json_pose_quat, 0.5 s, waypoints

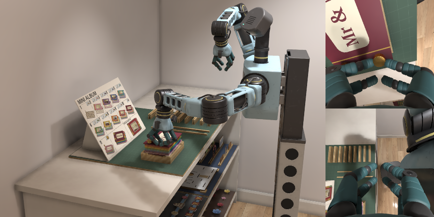R 223 -101 1178, -7 -47 -88, -99 15 0, 11, tips 19 -13 130, 19 14 131, -19 14 131, -19 -14 131. L 443 298 903, 4 9 -100, -90 44 0, 16, tips 19 15 108, 19 -17 109, -19 -11 106, -19 11 106. Base. Camera 57 2023 1669, 20 -93 -32, -98 -21 0
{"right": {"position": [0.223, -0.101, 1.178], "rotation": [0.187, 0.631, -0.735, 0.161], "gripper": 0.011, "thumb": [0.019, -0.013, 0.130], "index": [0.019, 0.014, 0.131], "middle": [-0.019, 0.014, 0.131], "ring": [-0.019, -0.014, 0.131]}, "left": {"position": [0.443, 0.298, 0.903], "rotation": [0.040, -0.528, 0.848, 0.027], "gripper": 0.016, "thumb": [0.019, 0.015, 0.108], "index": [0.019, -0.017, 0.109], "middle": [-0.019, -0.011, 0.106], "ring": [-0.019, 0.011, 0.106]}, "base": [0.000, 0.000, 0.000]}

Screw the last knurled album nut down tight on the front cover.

{"right": {"position": [0.223, -0.100, 1.178], "rotation": [0.187, 0.632, -0.735, 0.161], "middle": [-0.019, 0.013, 0.131], "ring": [-0.019, -0.013, 0.131]}, "left": {"position": [0.443, 0.297, 0.904], "rotation": [0.041, -0.510, 0.859, 0.025], "gripper": 0.023, "thumb": [0.019, 0.019, 0.108], "index": [0.019, -0.021, 0.109], "middle": [-0.019, -0.016, 0.106], "ring": [-0.019, 0.016, 0.106]}}
